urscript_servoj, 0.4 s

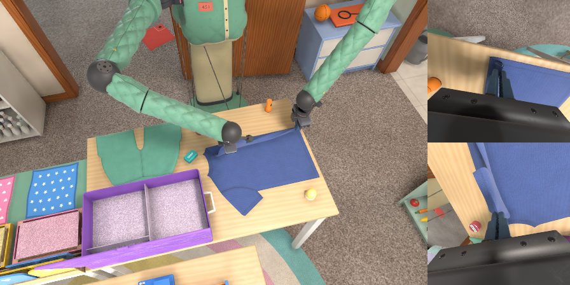R joints 94 29 -114 98 -73 75 -28, 714 -63 895, -31 -1 -95, 95 1 -31, 3. L joints -65 140 27 116 88 -41 -24, 652 297 833, 0 0 -100, 100 1 0, 5. Torso joints 727. Base. Camera 1386 -186 2048, -52 5 -85, 18 98 -5
servoj([1.6388, 0.5047, -1.9977, 1.7022, -1.2701, 1.3112, -0.4971]) # right
rq_move(248) # right
servoj([-1.1376, 2.4408, 0.4778, 2.0204, 1.5424, -0.7141, -0.4106]) # left
rq_move(244) # left
set_torso([0.727])
set_base([0.000, 0.000, 0.0000])

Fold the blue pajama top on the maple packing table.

servoj([1.6204, 0.4918, -1.9926, 1.6579, -1.2528, 1.3263, -0.5292]) # right
rq_move(255) # right
servoj([-1.1441, 2.4454, 0.4803, 2.0107, 1.5470, -0.7118, -0.4154]) # left
rq_move(239) # left
